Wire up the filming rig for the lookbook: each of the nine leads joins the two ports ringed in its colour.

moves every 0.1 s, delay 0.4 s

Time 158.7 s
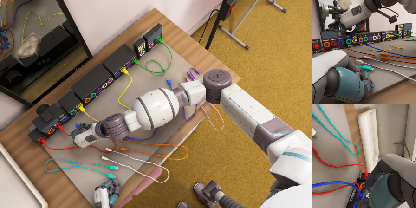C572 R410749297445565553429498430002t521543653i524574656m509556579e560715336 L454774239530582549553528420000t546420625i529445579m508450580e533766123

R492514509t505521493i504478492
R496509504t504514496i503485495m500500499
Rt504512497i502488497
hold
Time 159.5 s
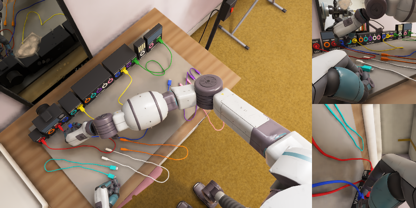C572 R402757302445565553429497430002t522542653i524575656m509556578e555716332 L454774239530582549553528420000t546420625i529445579m508450580e533766123

R493500507
R492501509501500502500 Lt497500500
R492500509
R494501506 Li501500500
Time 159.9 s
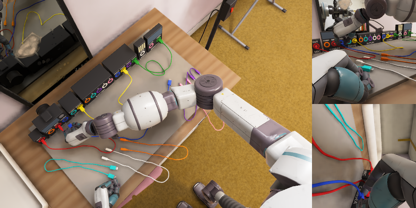C572 R401757303444564553429497429002t522543653i524575656m509556579e554716332 L454774239530582549553528420000t546420625i528444579m508450580e533766123

R494500505
R494502505
R495503504
R496502503
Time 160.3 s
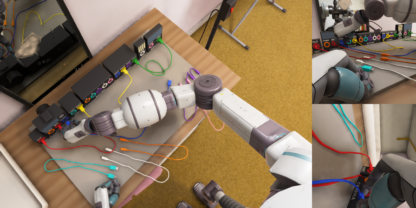C572 R398756306443562554429496429002t522543653i524575656m509556579e554715332 L454774239530582549553528420000t546420625i528444579m508450580e533766123

Rt501514496i502485496
Rt501517495i503482495
Rt501519494i503480493
Rt503526491i505473490 Lt497499501
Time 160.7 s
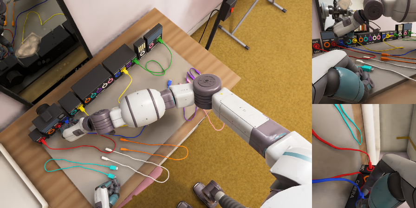C572 R397756307443563554429496429002t523543653i524575656m509556579e553714332 L454774239529582549553528420000t546419625i529444579m508450580e533766123

R496503506t504536484i507464483 Lm500500502
R494503508t504537483i507463482
R492504510
R491504511t504536484
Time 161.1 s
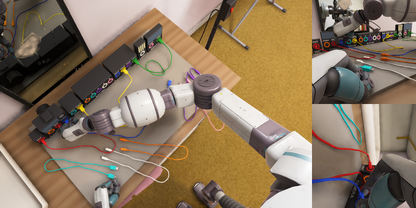C572 R397756307443563554429496429002t523543653i524574656m509556579e553714332 L454774239529582549553528420000t546419625i529444579m508450580e533766123

Lt497500500
Rt503536484i507462482 Lm500501502
Lt497501500
hold
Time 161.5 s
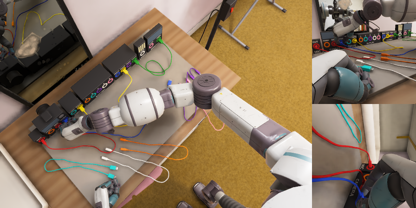C572 R396756309443563553430496429001t523543653i524574655m509556579e552713332 L454774239529582549553529420000t546419626i529444579m508450580e533766123

Rt502527490i504473489
R496502504t500508498i501492498 Lt497501501
R497502502t500499500i501500500 Lm500502502
R497502502i501500500
R498500501i500501500
R501496497t500500499 Lm500501502
R506490493t500497499i499502499
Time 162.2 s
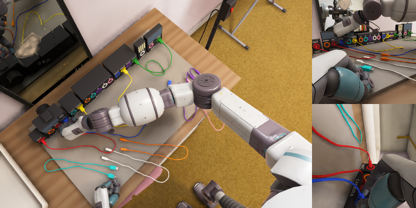C572 R396756309443563553429496429003t522542653i524575656m509556579e552714332 L454774239529582549553529420000t546419625i529444578m508450580e533766123

R510484489t499493500i499506499m500500502 Lt497500501
R514481488m500500505
R522480490500502500500m500499505 Lm500500502
R532483498500506500500i500501500m500499509e523504510
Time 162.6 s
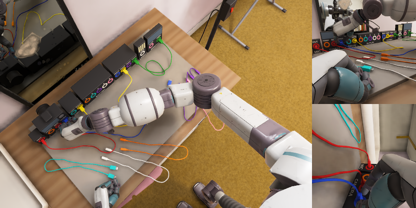C572 R397754307443562554429496429005t523541653i524576656m509556579e553714333 L454774240530582549553528420000t546420625i529444578m508451580e533766123

R543491513500511499500m500500506
R551498525500514499500m499502505 Lt496500501
R554502530500516499500m499500503
R554502531500517499500m500500503
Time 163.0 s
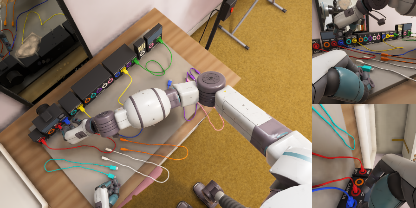C572 R408745304445562556427496432014t522534653i523582655m509555585e560714336 L454774239530582549553528420000t546419625i529444578m508450580e533766123

R554502531500517499500e543510507
R555503532500517499500m500500502e543506508
R555502532500517499500e543505506
R554502532500517499500m500499501e542504504
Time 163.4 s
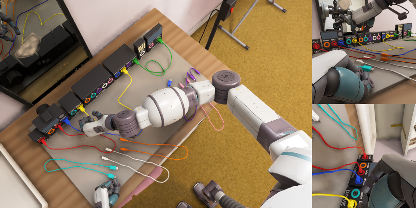C572 R432744315459563566414496450014t521534653i523582655m508555591e578721339 L454774239530582549553529420000t546419625i529444579m508450580e533766123

R554501532500517499500e542502503
R554503531500517499500e541500503
R554503532500517499500e541498503
R554505532500517499500e541496502
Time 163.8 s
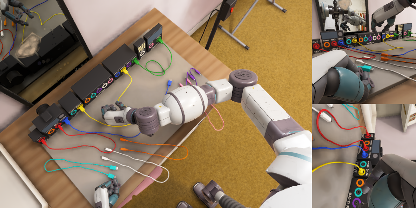C572 R457744329476564573404496472014t521534653i523582655m508555593e597723342 L454774239530582549553529420000t546419625i529444579m508450580e533766123

R553508532500517499500e541495500
R552513532500516499500e541495498
R551517532500516499500e540495497
R549520529500515499500e537494496
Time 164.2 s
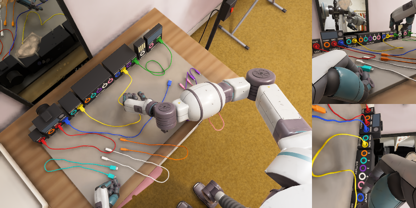C572 R481745342494564576400496495014t521534653i523582655m509554593e616722343 L454774239530582549553529420000t546419625i529444579m508450580e533766123

R541518525501513499500e531494496
R533516520500510499500e524495497
R522512515500507499500e516497498
R513508509500505499500e509498498
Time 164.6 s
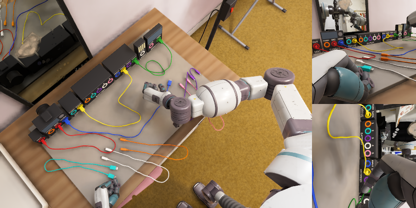C572 R505751355511565575402497518014t521534653i523582655m509554593e633719342 L454774239530582549553529420000t546419625i529444579m508450580e533766123

R505503504
R500502501
hold
hold
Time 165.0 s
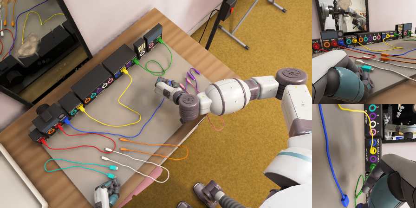C572 R517755361520565574404497529014t521534653i523582655m509554593e641717341 L454774239530582549553528420000t546419625i529444579m508450580e533766123

hold
hold
hold
R498500500
hold
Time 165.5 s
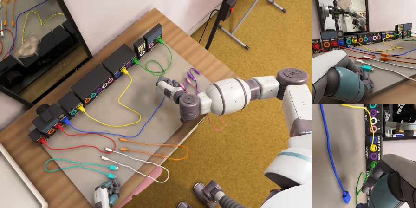C572 R517756362521564574404497529014t521534653i523582655m509554593e642717341 L454774239530582549553529420000t546419625i529444579m508450580e533766123

hold
R499502501
R499506501t500499500i500501500
R500510500
R499514500
R499515500 Lm499501502
R499515500
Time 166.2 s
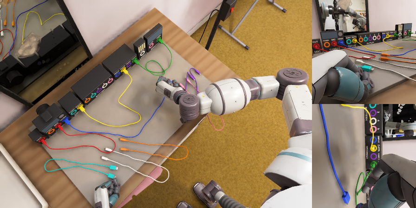C572 R517756362521564574404497530014t521534653i523582655m509554593e642717341 L454774239530582549553529420000t546419625i529444579m508450580e533766123

R499514500 Lt496501501
R499513500
R499511500 Lm500501502
hold
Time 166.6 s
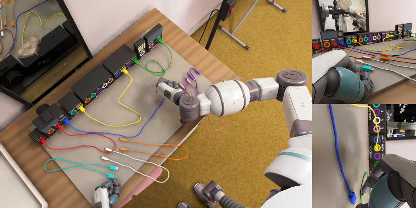C572 R517761361521564574405498530015t521533653i523583655m509554593e642719339 L454774239530582549553528420000t546419625i529444579m507450580e533766123

hold
R498503501i500501500
hold
R499503501t501502500i500499500
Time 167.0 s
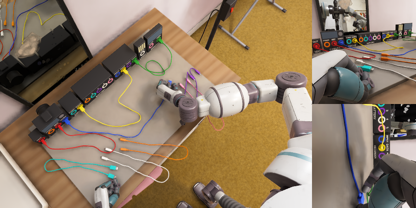C572 R517766361521564574405497530015t521533653i523583655m509554593e642721338 L454774239530582549553528420000t546420625i529444579m507450580e533766123

R499502501t501505500i500496500
Lt497500501
Rt501505500i501495500
Rt501505500i501494500
Rt501505500i501493500
Rt501505500i501492500
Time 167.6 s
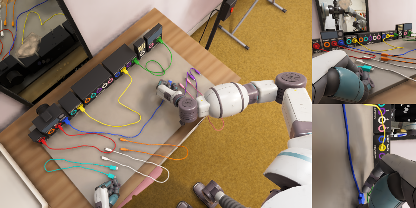C572 R517766361521564574405497530012t520535653i523582655m509554593e642721338 L454774239530582549553528420000t546419625i529444579m507450580e533766123

Rt500505500i501491499
Rt500505500i501490499
Rt500501500i501492499 Lm500501502
R500501501t501508497i502486496m500500498
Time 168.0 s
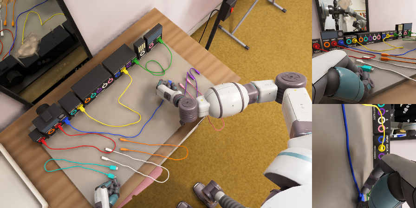C572 R517765361521564574404497529006t521540653i523579656m509554593e642721338 L454774239530582549553528420000t546419625i529444579m507450580e533766123

R500496501t502517494i504478492m500499496
R500489500t503525491i505473489
R497483500498499500500t502520494i503482494m500500496e500490507
R494480500496497501500t502513496i501489496m500500496e501486509 Li500501501
